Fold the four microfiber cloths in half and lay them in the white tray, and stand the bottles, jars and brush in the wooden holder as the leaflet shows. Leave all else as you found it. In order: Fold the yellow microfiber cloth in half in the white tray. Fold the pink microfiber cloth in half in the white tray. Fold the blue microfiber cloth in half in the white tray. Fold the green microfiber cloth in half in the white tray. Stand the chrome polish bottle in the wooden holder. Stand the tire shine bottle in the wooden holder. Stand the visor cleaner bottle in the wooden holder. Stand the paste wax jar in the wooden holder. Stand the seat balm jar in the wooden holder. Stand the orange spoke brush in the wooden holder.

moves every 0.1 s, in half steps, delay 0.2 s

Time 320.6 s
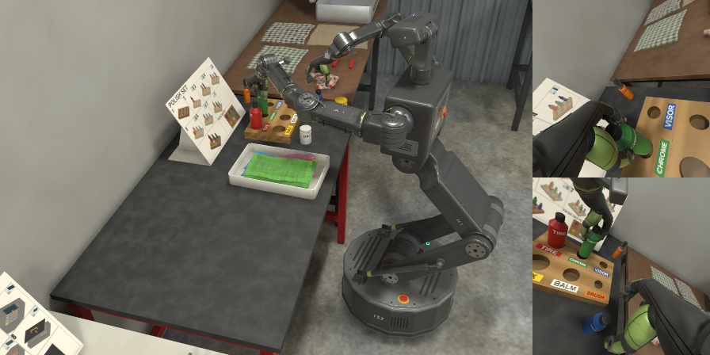C538 R539761750499600500418500557070t515504625i524590626m507589626r490540566l478539559e624715780 L478769741500600500553500415033t515482624i524432625m507435625r490457556l478458551e523735653

R502498499
hold
L500496494
hold
hold
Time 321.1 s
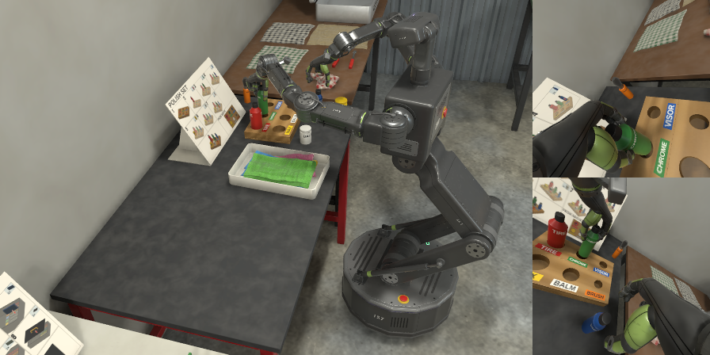C538 R540761751499600500418500557070t515504625i524590626m507589626r490540566l478539559e624715780 L477769741500600500553500415033t515482624i524432625m507435625r490457556l478458551e523735653

hold
L502500494
L500502494
L498504493
L500506492
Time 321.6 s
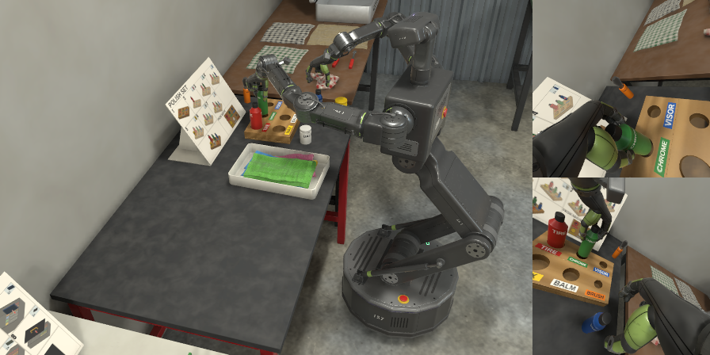C538 R540761751499600500418500557070t515504625i524590626m507589626r490540566l478539559e624715780 L477770740500600500553500415033t515482624i524432625m507435625r490457556l478458551e522735652

L500506492
L501506496
L502506499
L503508497
L501506496
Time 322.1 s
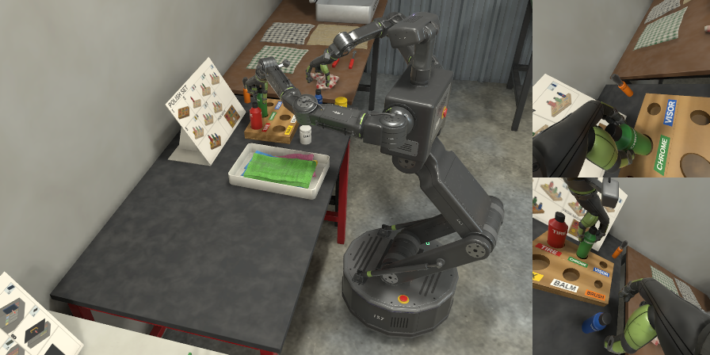C538 R540761750499600500418500557070t515504625i524590626m507589626r490540566l478539559e624715780 L477772740500600500553500415033t515482624i524432625m507435625r490457556l478458551e522737651

L501506496e498500499
L501508496e499500498
L501506496
L501506496
L501508496
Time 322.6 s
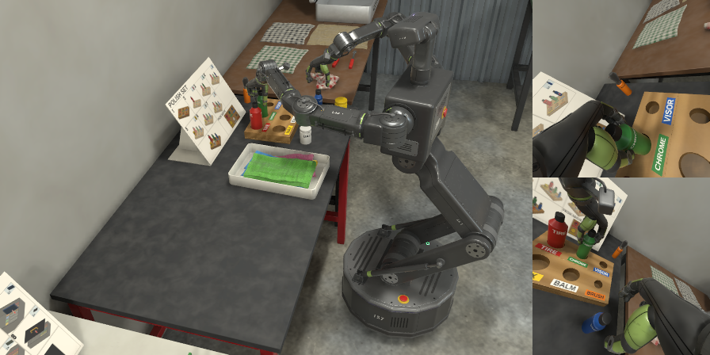C538 R540761751499600500418500557070t515504625i524590626m507589626r490540566l478539559e624715780 L477775740500600500553500415033t515482624i524432625m507435625r490457556l478458551e521738650

L501508496
L501508496
L501506496
L501504496
L501502496
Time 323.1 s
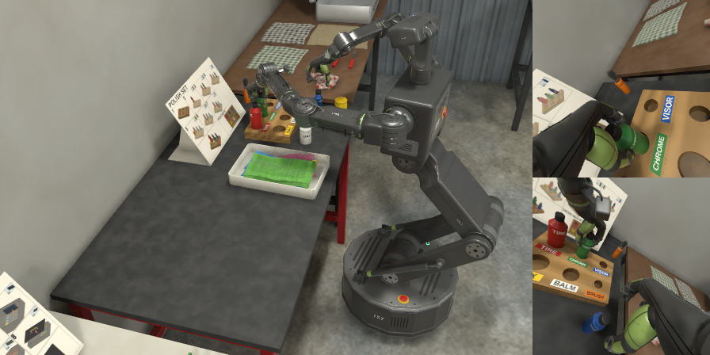C538 R540761751499600500418500557070t515504625i524590626m507589626r490540566l478539559e624715780 L477778740500600500553500415033t515482624i524432625m507435625r490457556l478458551e521739650

L503502497
L503502497
L501504496
L501496496
hold
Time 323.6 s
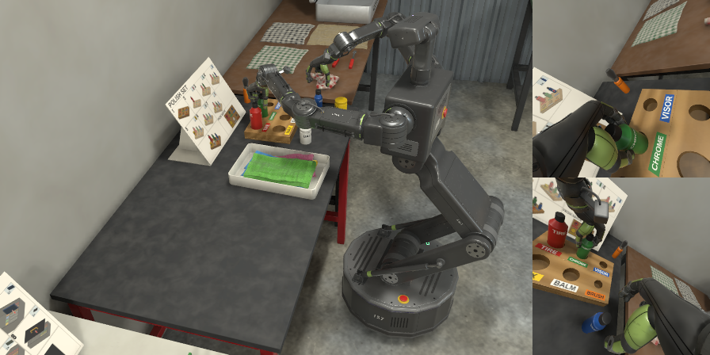C538 R540761750499600500418499557070t515504625i524590626m507589626r490540566l478539559e624715780 L477779740500600500553500415033t515482624i524432625m507435625r490457556l478458551e521740650

L501498498
hold
hold
hold
Lt501487497i499507499m500505498
Lt500494499i499503499m500502499
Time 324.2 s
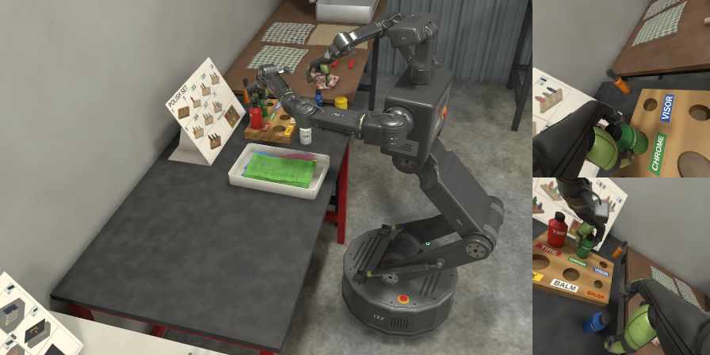C538 R540761750499600500418500557070t515504625i524590626m507589626r490540566l478539559e624715780 L477779740500600500553500415033t515482624i524432625m507435625r490457556l478458551e521740650

Lt500501500i500499500m500499500
Lt500503500i500497500m500497500
Lt500504500i500496500m500496500
Lt500511500i500485500m500482500r500502502l500501501
Lr500501504l501502505
Lt500504500l500502504
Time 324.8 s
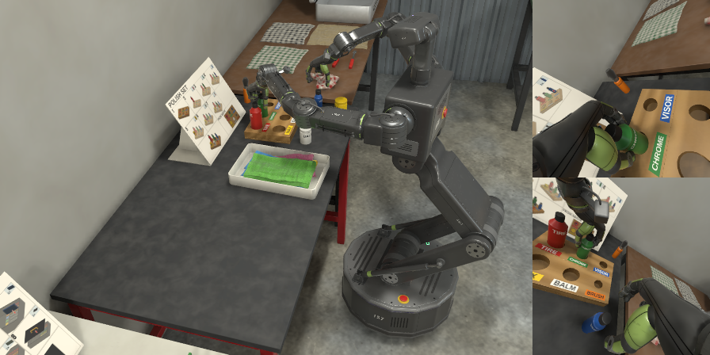C538 R540761751499600500418500557070t515504625i524590626m507589626r490540566l478539559e624715780 L477779740500600500553500415041t515486624i524428625m507431625r490457556l478458551e521740650

Lr500501507l501502504
Lr500501505l500501505
Lr500501505
Lt500499500
hold
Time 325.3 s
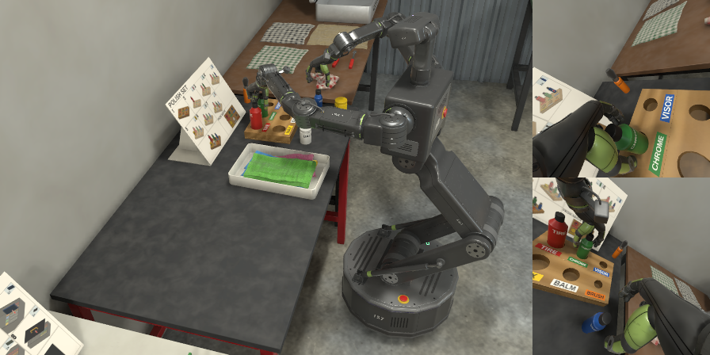C538 R540761751499600500418500557070t515504625i524590626m507589626r490540566l478539559e624715780 L477779740500600500553500415061t515491624i524416625m507415625r490460564l478461557e521740650

hold
R499502496 L501488496
R500508494t500504500i500498500m500497499l501500499 L501478496
R498514491t500503500i500497500m500498500l501500500 L503466497
R498518491t500503500i500498500m500498500 L503456497
R498520493t500503500i500496500m500496500 L503450497
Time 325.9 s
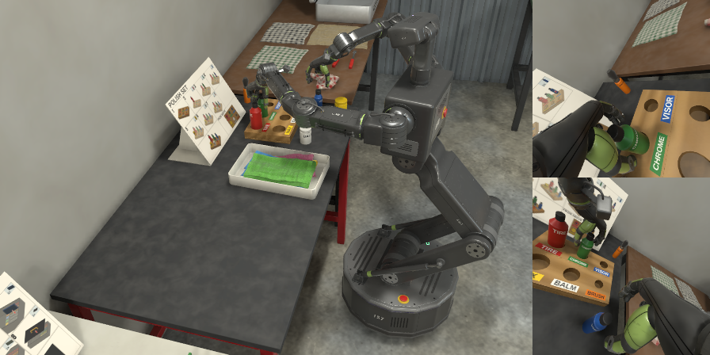C538 R539762750500600500418500557067t515506625i523589626m507588625r490540566l479539559e623716780 L477776740500600500553500415060t515491624i524416625m507415625r490460566l478461559e521738650

R498520493t500504500i500496500 L504448495
R499522496t500501500i500499500m500499500 L507448490
R501522496t500507500i500497500m500497500r500500499l500500499 L511450483
R501518496t500501500i500499500m500499500r500499500l500499500 L519458470
R501516498t500507500i500496500m500496500r500500499l500500499 L525468457
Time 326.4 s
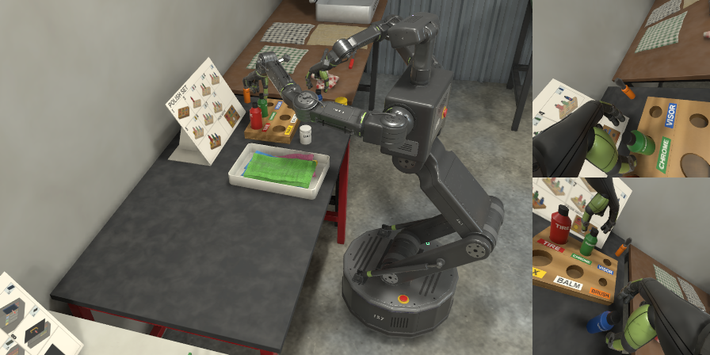C538 R539769749500600500418500557060t515509625i523585626m507584625r490540566l479539559e622718780 L478763739500600500553500415060t515491624i524416625m507415625r490460566l478461559e521731650

R501514498t500498500i500499500m499500500r500500501l500500501 L529476444
R501512496 L534482435e471502429
R501512496i500501500m500501500 L531486430e475502422
R501512498 L526490426500502500500
R501510498 L520494420
